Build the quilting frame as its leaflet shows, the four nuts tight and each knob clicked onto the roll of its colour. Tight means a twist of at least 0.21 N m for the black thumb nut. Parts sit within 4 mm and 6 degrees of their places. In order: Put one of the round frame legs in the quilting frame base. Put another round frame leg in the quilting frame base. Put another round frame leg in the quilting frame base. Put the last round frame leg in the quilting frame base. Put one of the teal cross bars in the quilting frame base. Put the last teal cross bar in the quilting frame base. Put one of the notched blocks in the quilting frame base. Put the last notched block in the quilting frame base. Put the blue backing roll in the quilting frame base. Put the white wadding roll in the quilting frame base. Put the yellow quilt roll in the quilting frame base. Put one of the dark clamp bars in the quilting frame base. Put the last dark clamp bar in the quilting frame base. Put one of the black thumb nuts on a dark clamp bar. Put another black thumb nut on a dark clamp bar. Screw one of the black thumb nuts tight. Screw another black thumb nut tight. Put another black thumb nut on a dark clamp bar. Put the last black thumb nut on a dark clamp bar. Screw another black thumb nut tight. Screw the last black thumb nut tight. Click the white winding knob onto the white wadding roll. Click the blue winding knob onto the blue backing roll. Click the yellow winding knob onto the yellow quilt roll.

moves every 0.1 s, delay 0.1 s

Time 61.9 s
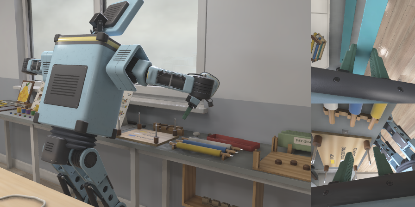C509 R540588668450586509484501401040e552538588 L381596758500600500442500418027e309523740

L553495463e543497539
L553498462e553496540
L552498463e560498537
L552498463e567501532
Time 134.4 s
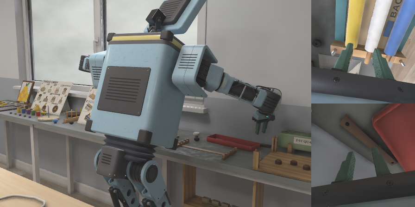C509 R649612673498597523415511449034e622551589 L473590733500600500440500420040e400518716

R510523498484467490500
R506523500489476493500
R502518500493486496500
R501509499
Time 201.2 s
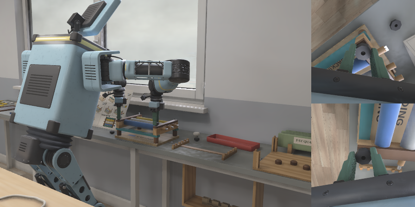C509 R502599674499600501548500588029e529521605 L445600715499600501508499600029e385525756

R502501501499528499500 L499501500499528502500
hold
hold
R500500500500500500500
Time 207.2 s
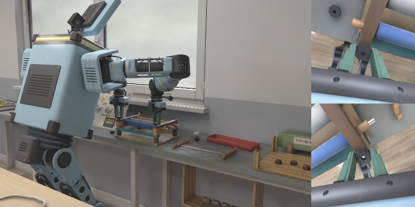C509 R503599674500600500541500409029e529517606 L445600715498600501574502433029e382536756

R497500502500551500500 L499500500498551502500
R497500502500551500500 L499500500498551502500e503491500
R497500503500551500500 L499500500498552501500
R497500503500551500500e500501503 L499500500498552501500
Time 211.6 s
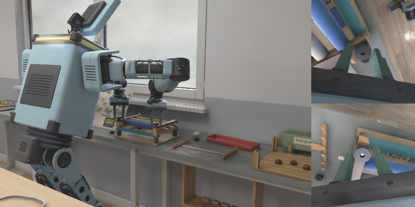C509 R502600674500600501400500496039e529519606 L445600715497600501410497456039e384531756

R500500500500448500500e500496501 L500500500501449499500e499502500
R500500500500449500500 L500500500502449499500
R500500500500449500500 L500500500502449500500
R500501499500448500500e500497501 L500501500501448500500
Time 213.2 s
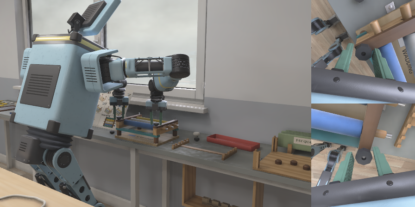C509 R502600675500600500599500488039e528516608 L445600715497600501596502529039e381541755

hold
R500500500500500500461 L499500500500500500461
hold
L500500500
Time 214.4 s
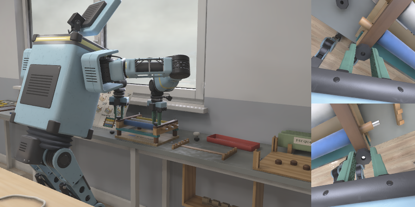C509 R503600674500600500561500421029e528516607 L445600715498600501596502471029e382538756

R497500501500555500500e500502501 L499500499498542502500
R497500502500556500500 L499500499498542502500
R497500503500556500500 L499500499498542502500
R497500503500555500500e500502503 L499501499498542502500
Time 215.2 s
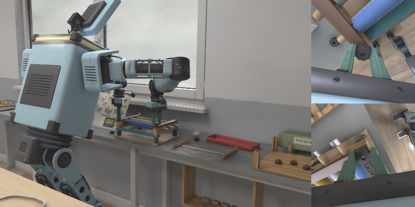C509 R503600673500600500415499447029e528519606 L445600715498600501498501400029e383533756

R499501506501555499500e500504503 L499501500498542501500
R500501506501555499500e500503502 L499501500498542502500
R500501506501555499500e500503503 L499501500498542502500
R501501506501555499500e500502502 L499501500497542502500
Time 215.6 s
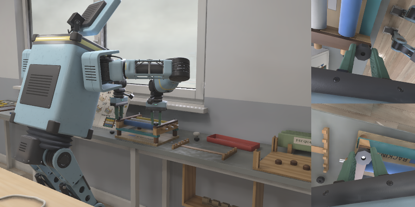C509 R502600673499600499407499537029e528520606 L445600715498600502432500426029e384531756

R501501506501555499500e500502502 L499501500497542502500
R502501505500556498500e501502501 L499501500498543502500
R502501505500556498500e501503501 L499501501498543502500
R503501504500556499500e500503502 L499501501498542503500
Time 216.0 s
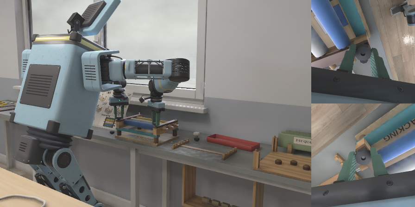C509 R502600674499600500466499594029e529521605 L445600715499600502402500483029e384529756

R503501504500555499500e500502502 L499501501498542503500
R503501503500545499500e500501501 L499501501498534503500
R503500503500523499500 L499501501499517503500
hold
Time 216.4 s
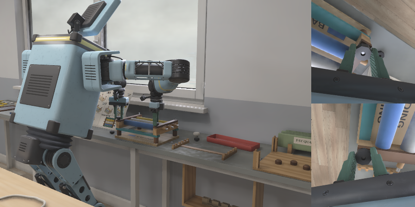C509 R502600674499600501535500594029e529521605 L445600715499600501407499536029e384528756

R503500502500501499500
L499501501500500502500
hold
R500500500500500500500
hold
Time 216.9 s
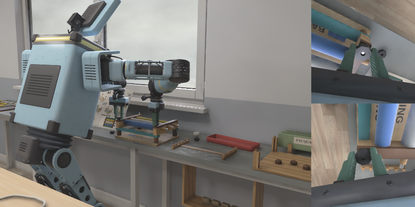C509 R502600674499600501537500593029e529521605 L445600715499600501407499537029e384528756

hold
hold
R501500501500500500510 L499501501500500502510
hold
R500500500
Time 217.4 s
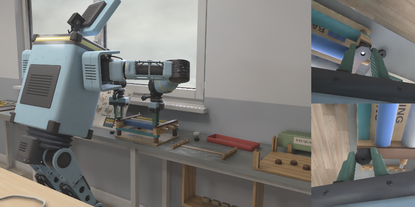C509 R502600674499600501537500593037e529521605 L445601715498600501407498537036e384528756

hold
R500500500500494500500
R501501501500474499500
R502501501500456499500
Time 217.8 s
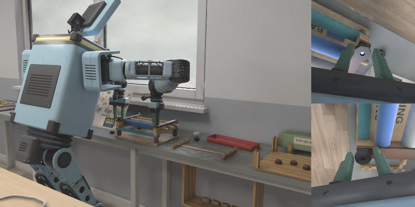C509 R502600674499600501528499596039e529522605 L445601715497600500407497537039e384528756

R502500501500450500500e500496502
R501500500500456500500
R500500500500475500500
R499500500500492500500
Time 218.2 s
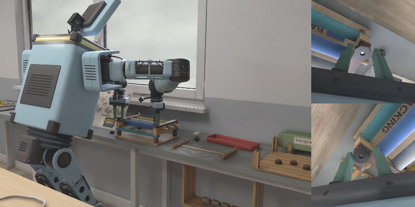C509 R503600675500600501463499593039e529521606 L445601715497600500407497537039e384528756

hold
R500500500500500500461 L500500500500500500461
hold
hold
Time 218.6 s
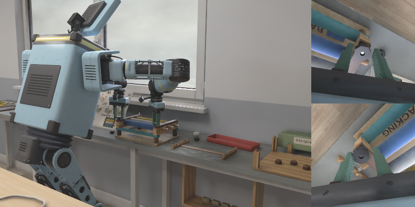C509 R503600674500600500460500592029e529521606 L445601715497600500407497537030e384528756

hold
R499500502500505500500 L500500500500504500500
R499500502500518500500 L500500500500517500500
R499500503501529500500 L500500500499529500500
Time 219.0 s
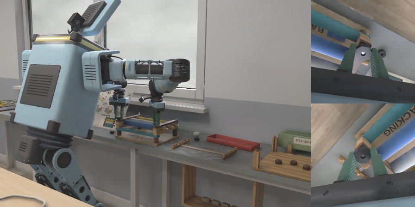C509 R503600674500600500466500594029e529521605 L445601715497600501409497542029e384528756

R499500503500534500500e501500500 L500500500499534500500
R499500503500535500500 L500500500499535501500
R499500503500535500500 L500500500498534501500
R499500503500531500500 L500500500498530501500
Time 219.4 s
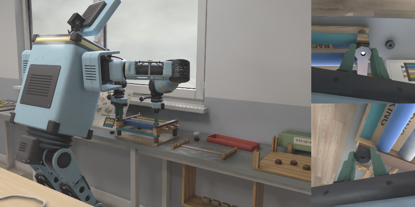C509 R503600674500600500509500600029e529521605 L445601715498600502436497577029e385527756

R499500503500518500500 L500500500499518501500
hold
hold
R500500501500500500500
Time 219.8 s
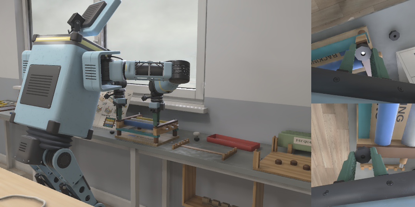C509 R503600674500600500535500594029e529522605 L445601715498600501460498591029e385527756

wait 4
R500500500
hold
hold
hold
R500500500500500500513 L500500500499500500513
hold
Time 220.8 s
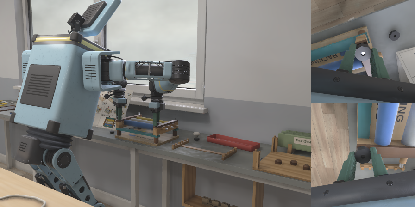C509 R503600674500600500535500594029e529522605 L445601715497600501460498592029e385527756

hold
hold
hold
hold
R500497501500501500500 L499497500
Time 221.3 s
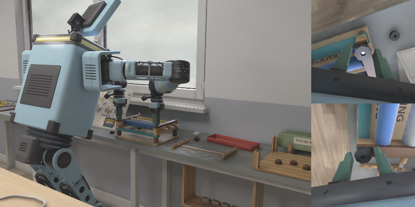C509 R503600674500600500535500594042e529522605 L445601715497600500460499592042e384527756

R500488502500502500500 L499489500
R505477505501499500504 L499480502500499500504
R516468508500493500500 L497472505501494500500
R529468512500485500500 L495471507501485500500
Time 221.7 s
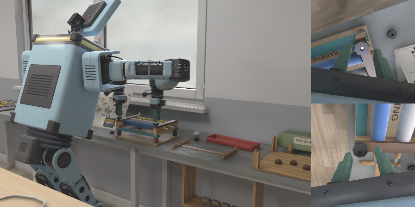C509 R506591676500600501532499595046e528519604 L444592716497600501456498590046e383523757

R542479516500474500500 L495480508500472500500
R552491520499467500500e501495511 L495490508500462501500
R556498522499465500500e501496519 L495495510500457501500e491495504
R558499523500465500500e500499522 L493497511501456500500
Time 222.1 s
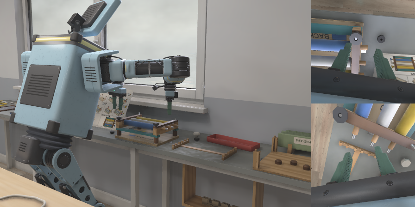C509 R524585683499600500494500600046e529517606 L442587719497600500422498563046e380520759

R558499523500466500500e499500526 L492498512501456500500
R557502522500466499500 L492501512500456500500
R553510521500466499500 L493500512500457500500
R548519519500468499500 L493500511501458500500
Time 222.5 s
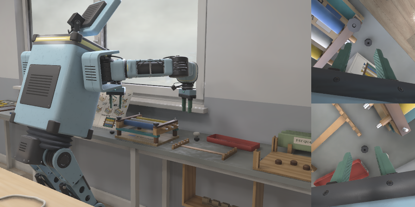C509 R552586694499600500440500580046e528519622 L438586725498600499400497492046e373519761

R535535514500477499500 L493501511501457500500
R520552508501490499500 L492500512501456500500
R509560503e493529519 L492500512501454500500e487497505
R503556501e493526516 L492500512501454500500e487496504
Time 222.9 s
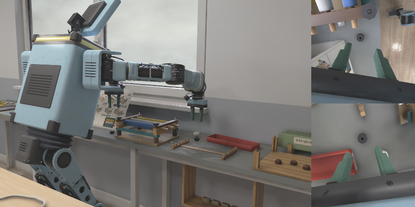C509 R563606698499600500425499566046e525530634 L435586730498600499427498431046e368519763

R500544501500500499500 L492502512501454500500e488499504
R499530500 L493506511501453500500e489503503
R499516500 L494514509500458500500e491507502
R500506500 L494523509500466500500
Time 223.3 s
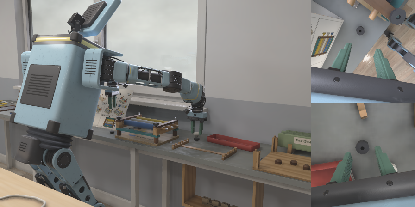C509 R563620698500600500425500566046e522537639 L432589735499600499487499401046e363520765

L495538507500479500500
L498551504501491499500
L499555501
L500549499
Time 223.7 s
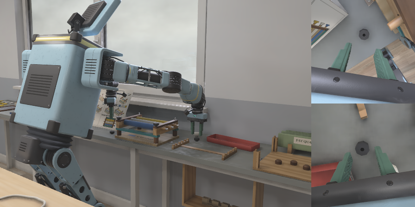C509 R562620698500600500425500566046e522537639 L430609737500600499507499400046e363531764

L500537499500501500500
L499525500e504511498
L500513500
hold
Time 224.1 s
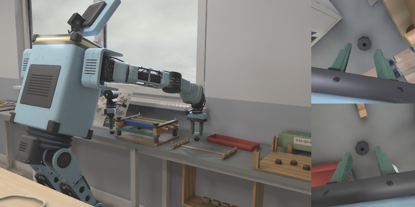C509 R562620698500600500425500566046e522538638 L430621737499600499507499400046e365538763

L501500500
hold
hold
hold
L500507500500499500500
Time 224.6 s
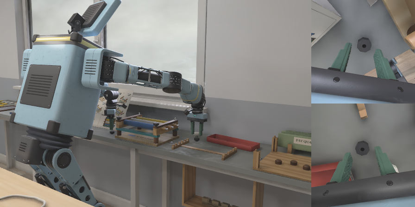C509 R562620698500600500425500566046e522537638 L430622737499600499506499400046e365538763

L501514499
L501517499500499499500
L501515499501498499500
L500509500
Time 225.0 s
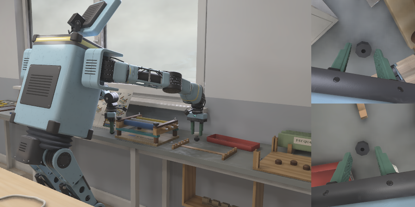C509 R562620698500600500425500566046e522537638 L431627736500600499508499400046e365541762

hold
hold
L500500499500500500460
L500500500500500500460
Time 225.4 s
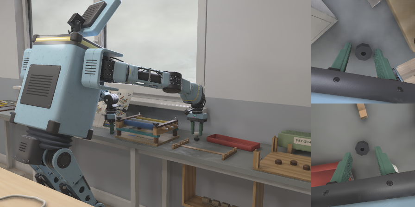C509 R562620698500600500425500566046e522537638 L431629736500600500509500400036e366542761

L500500500500500500464
hold
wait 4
L500492500
L500482500
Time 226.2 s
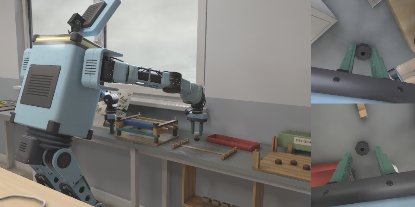C509 R562620698500600500425500566046e522538638 L431627736500600500509500400029e365541762

L501470501
L504461502
L515455505500494501500e507474502
L526455510500487501500e517475498
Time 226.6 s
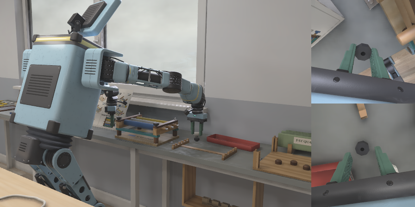C509 R562620698500600500425500566046e522537639 L434611737500600500513500401029e366533763

L539463514500480501500
L547474517500475501500
L551479518501473500500
L550482518501473500500
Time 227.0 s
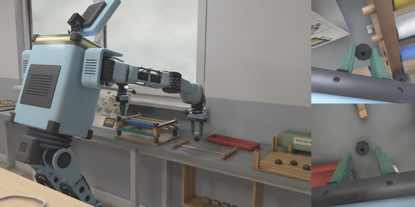C509 R562620698500600500425500566046e522537639 L453598745499600500547501412029e380527758

L545486516501475500500
L538490514501477500500
L527497510501486500500
L516503506501495500500
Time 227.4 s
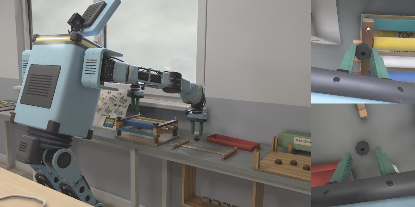C509 R563620698500600500425500566046e522537639 L470593751498600500572502431029e395527749

L506504504
hold
hold
hold
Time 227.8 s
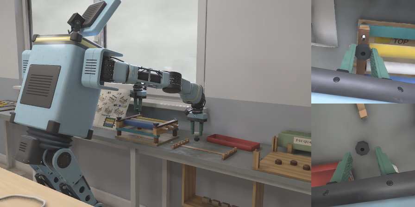C509 R562620698500600500425500566046e522537639 L471594752498600501572502431029e396528748

L500501500
L501501501
L503502503500500499500
L503502504
L503502505500499499500
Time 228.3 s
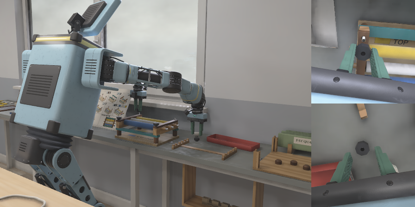C509 R562620698500600500425500566046e522537639 L472595752499600501572502431029e397528747

L503502505500499499500
L503502504
L503502503500500499500
L502504502
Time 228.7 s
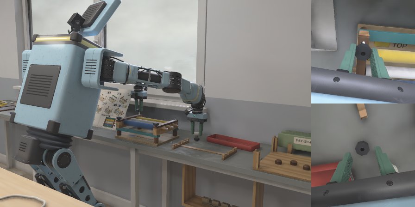C509 R562620698500600500425500566046e522537639 L473596755500600501573501432029e398529746

L501505501
L500506500
L500506500
L500506500
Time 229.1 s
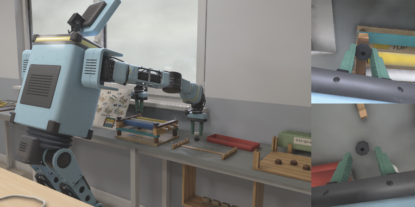C509 R562620698500600500425500566046e522537639 L473598755500600501573500432029e398530746

L500505500
L500505500
L500506499
hold
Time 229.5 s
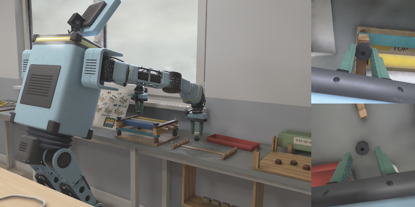C509 R562620698500600500425500566046e522537639 L473599755500600501573500432029e398531745

L500500500
hold
hold
hold
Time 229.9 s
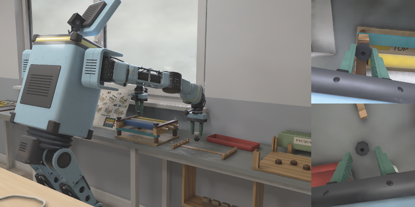C509 R562620698500600500425500566046e522537639 L473599755500600501573500432029e398531746

hold
hold
R500505500500499500500
R500510499
R500514499500498500500
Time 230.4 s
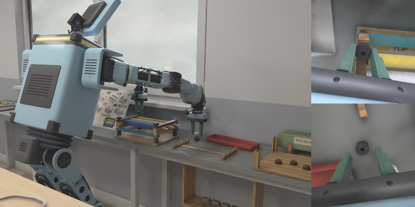C509 R563622698500600500425500566046e521539639 L473599755500600501573500432029e398531746

R501514500500498500500
R501513500500498500500
R500510500
R500506500
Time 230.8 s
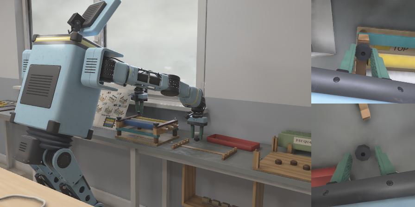C509 R563627698500600500423500563046e519543642 L473599755500600501573500432029e398531746

hold
hold
R500500499500500500460
R500500499500500500460
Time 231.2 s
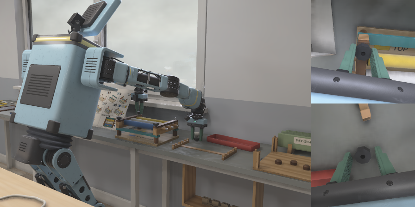C509 R563628698500600500423500564046e519543642 L473599755500600501573500432029e398531746

R500500500500500500460
R500500500500500500469
hold
hold
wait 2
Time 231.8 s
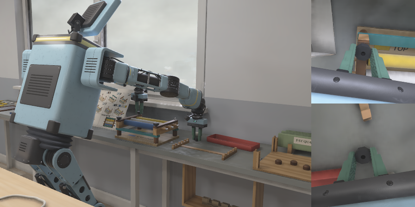C509 R563628698500600500423500564029e519543642 L473599755500600501573500432029e398531746

R500491500
R500479500
R499464501
R494453504500498500500e511470486
R482449511500489500500e509468489
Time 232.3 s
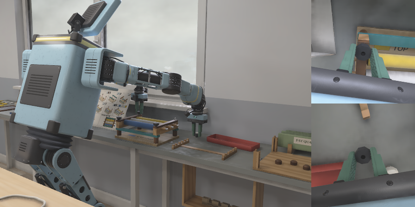C509 R562617698500600501423500563029e524534636 L473599755500600501573500432029e398531746

R469453519499479501500e504473496
R458463526499472501500e500480505
R452473530499468500500e497485512
R454480529499466500500e495489516
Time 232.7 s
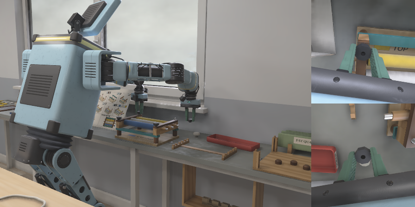C509 R547598707500600500406500534029e524524637 L473599755500600501573500432029e398531745

R460486525500468501500e494493517
R471494518500481501500
R483501511500494500500
R492504505
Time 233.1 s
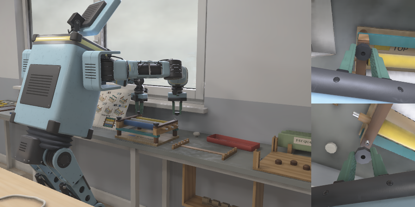C509 R532593717500600500400500497029e522522643 L473599755500600501573500432029e398531745

hold
hold
hold
R500500498
R500501496
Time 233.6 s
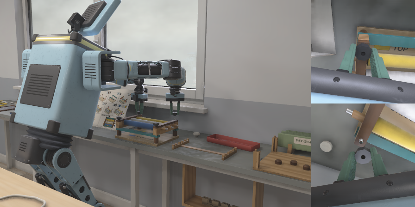C509 R531594718500600500400500497029e522522643 L473599755500600501573500432029e398531745

R501502495
R501503495
R500503495
R500502495
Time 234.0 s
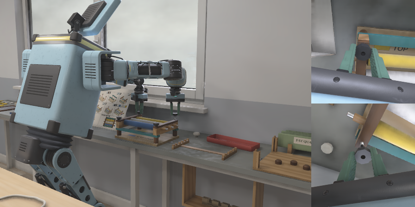C509 R531595716500600500400500497029e523523641 L473599755500600501573500432029e398531745

R500502494
R500503495501500499500
R501504497
R501505499
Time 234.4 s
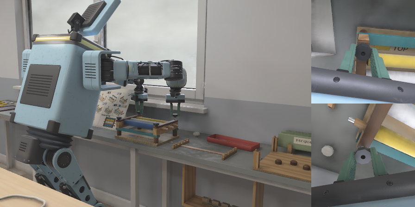C509 R531596714501600501400501497029e523523639 L473599755500600501573500432029e398531745

R500505500
R500505500
R500506500
R500506500
